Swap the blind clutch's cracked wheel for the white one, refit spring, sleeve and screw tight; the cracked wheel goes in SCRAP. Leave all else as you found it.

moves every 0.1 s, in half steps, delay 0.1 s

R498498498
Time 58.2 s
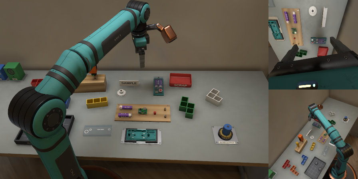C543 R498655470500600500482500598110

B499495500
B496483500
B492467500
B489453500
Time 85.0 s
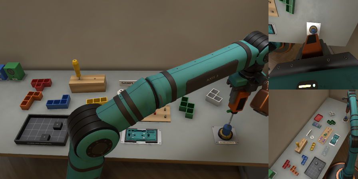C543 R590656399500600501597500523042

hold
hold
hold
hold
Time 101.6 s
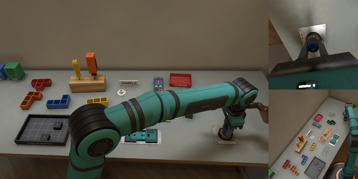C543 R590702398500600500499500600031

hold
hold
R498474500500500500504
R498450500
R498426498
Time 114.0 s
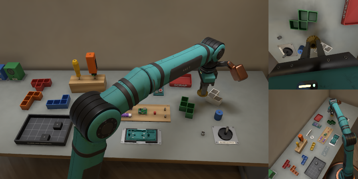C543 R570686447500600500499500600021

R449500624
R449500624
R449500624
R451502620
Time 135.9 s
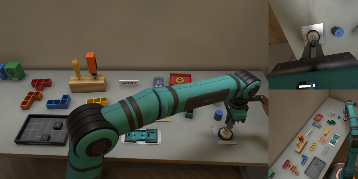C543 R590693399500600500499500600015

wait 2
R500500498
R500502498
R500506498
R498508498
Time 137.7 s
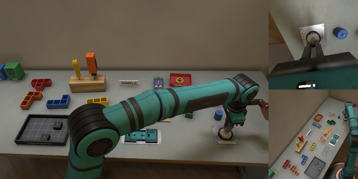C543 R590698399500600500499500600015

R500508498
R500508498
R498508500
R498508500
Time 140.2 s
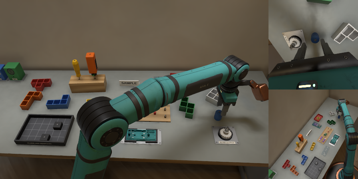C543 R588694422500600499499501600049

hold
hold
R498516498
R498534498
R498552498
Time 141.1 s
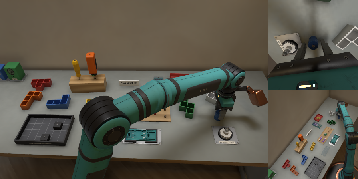C543 R588704423500600500499500600049

hold
hold
hold
R500496498502500500474
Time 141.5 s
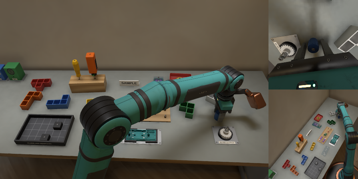C543 R588707423500600500499500600049

hold
hold
hold
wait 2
R498484498500500500504
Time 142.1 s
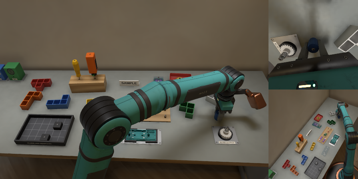C543 R588707423500600500499500600031

R498466496
R499432488
R500406474
R502400440
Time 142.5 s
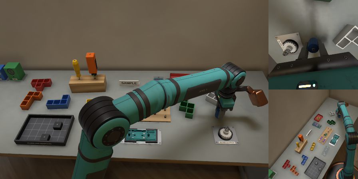C543 R588701422500600500499500600031

R503412408
R504438387
R504464391
R502502420
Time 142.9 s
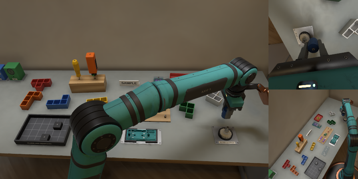C543 R589687407500600501499499600031

R502532450
R500546478
R499544490
R498536496
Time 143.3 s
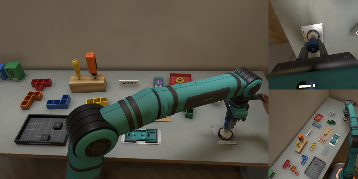C543 R590692399500600500499500600031

R498530498
R498520500
hold
R498500498
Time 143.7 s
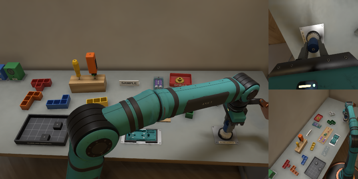C543 R590697399500600500499500600031

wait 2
R498498498
R498502498
R498504498
R500506498
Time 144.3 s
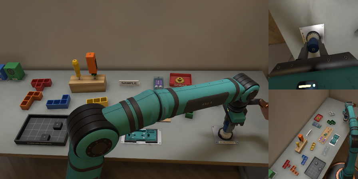C543 R589698399500600500499500600031

R500506498
R500506498
R498506498
R498504498
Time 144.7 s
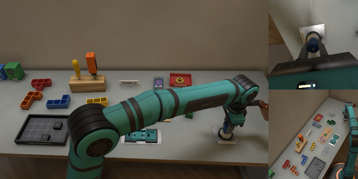C543 R590699398500600500499500600031

R498504498
R498504500
R498504500
R498504498
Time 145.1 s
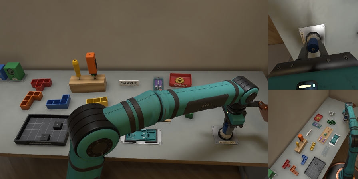C543 R589700399500600500499500600031

R498506498
R498506498
R498504498
hold
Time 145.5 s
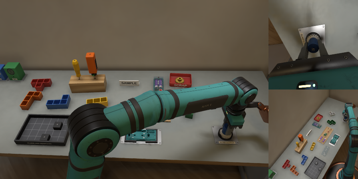C543 R589702399500600500499500600031

hold
R500498498
hold
hold
R498500498
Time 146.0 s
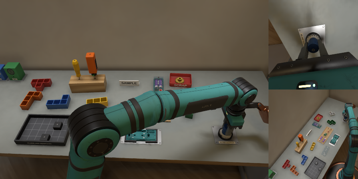C543 R590702399500600500499500600031

R498502498500500500519
hold
hold
hold
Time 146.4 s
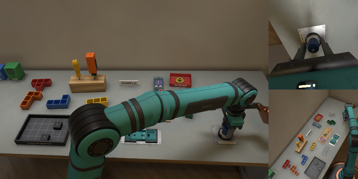C543 R589703399500600500499500600050

R498494498
R498482498
R498466498
R498444498
R496430500
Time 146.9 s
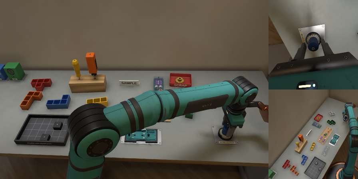C543 R589700399500600500499500600050

R486418507
R469420516
R436430533
R409444549
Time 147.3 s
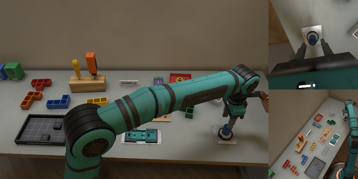C543 R586687400500600500499500600050

R388454560
R382458563
R379460565500500500500
R379458565
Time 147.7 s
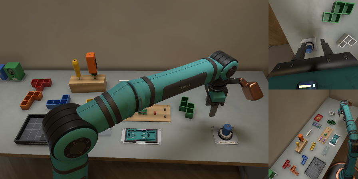C543 R568679411500600500499500600050

R379458565
R381458565
R381458565
R379458565
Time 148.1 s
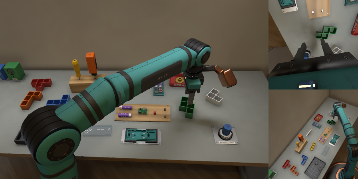C543 R547672422501600500499500600050

R379458565
R379458565
R379458565
R379458567
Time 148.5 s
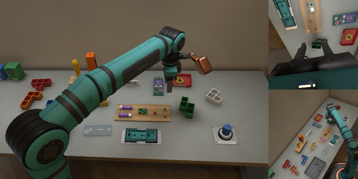C543 R526665434501600500499500600050

R379458565
R379458565
R379458565
R379458567
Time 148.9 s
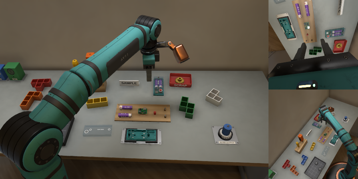C543 R505658445501600500499500600050

R379458567
R379458567
R379464567
R377468567500500502507
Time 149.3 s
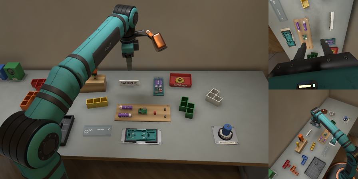C543 R484651457501600500499500600050

R375478570
R375486570502500502506
R375494570
R375496570502500502506
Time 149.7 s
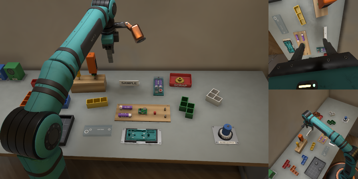C543 R463648469501600500499500600063

R377498567
R384498563
R408500551
R433498537
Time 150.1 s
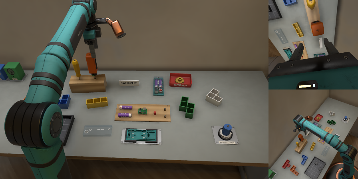C543 R442648480500600500499500600069

R461500521
R481498507500500500503
hold
hold
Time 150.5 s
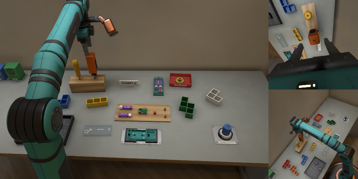C543 R436648484500600500499500600072

hold
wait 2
R500518498
R502540498500498500500
R502564498
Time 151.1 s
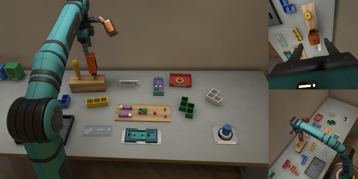C543 R436650484500600500499500600072

R500576496
R498578496
R498574496
R500560498
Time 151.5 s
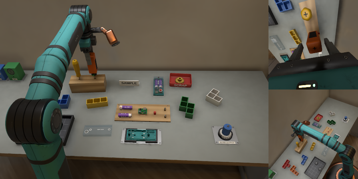C543 R436663484500600500498500600072

R500544498
R500524498
hold
hold
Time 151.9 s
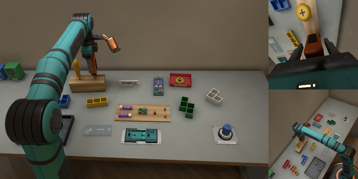C543 R436671484500600500498500600072

R498498498
R498498498500500500460
R498498498500500500460
R498498496500500500460
R498496496500500500460
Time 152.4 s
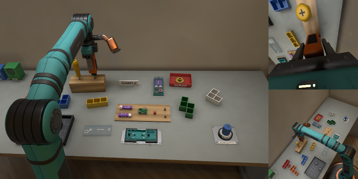C543 R436671484500600500498500600047

R498496498500500500490
R498496498500500500490
R498496498500500500490
hold
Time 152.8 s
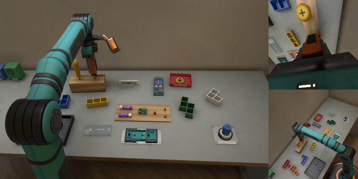C543 R436671484500600500498500600042

hold
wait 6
R498478496
R498462496
R498444496
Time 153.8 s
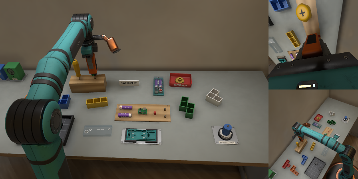C543 R436671484500600500498500600042

R498436498
R500432498
R500432498
R500434498
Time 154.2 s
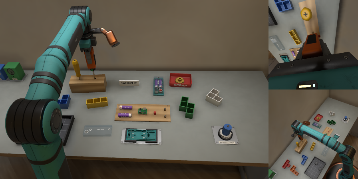C543 R436661484500600500498500600042

R500434496
R507434491
R521438484
R548456468
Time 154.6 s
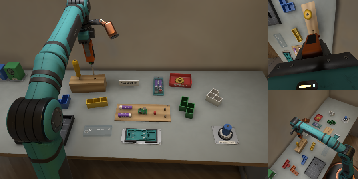C543 R437650484500600500498500600042

R575476454
R598492441
R611496434
R615498431
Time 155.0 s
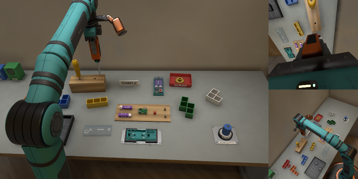C543 R448645477500600500498500600042

R617498431
R617498431
R617500431
R617498429
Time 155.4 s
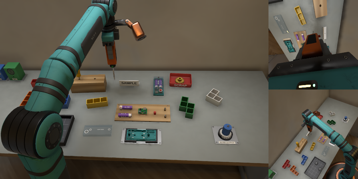C543 R468645466499600500498500600042

R617500431
R617498431
R617498431
R619498429
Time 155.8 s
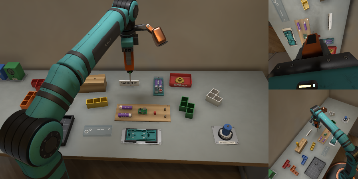C543 R489646454499600500498500600042

R619498429
R619498431
R619498431
R619498431
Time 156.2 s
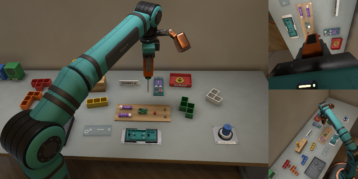C543 R510646443499600500498500600042

R617500431
R617500431
R619500431
R619498429500500498500
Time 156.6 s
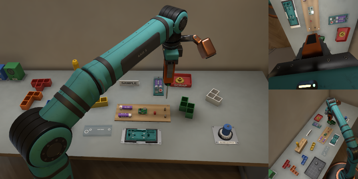C543 R531647431500600500498500600042

R619498431
R619500431
R619500431
R619500431
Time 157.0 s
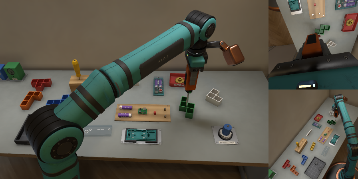C543 R551647420500600500498500600042

R619498431
R617500431
R615500433
R600500440
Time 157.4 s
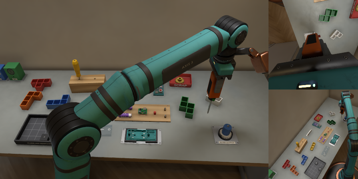C543 R572648408500600500498500600042

R583504452
R554514466
R531524480
R511520491
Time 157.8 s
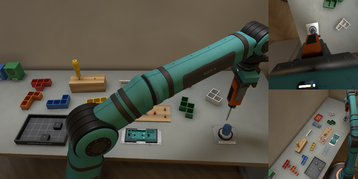C543 R588649399500600500498500600042

R504508496
hold
hold
hold
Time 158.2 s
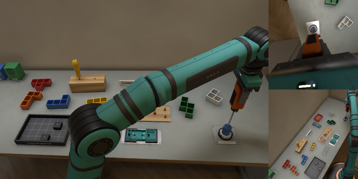C543 R590652398500600500498500600042

R498502498
R498508500
R498514500
R498514500
R498512498
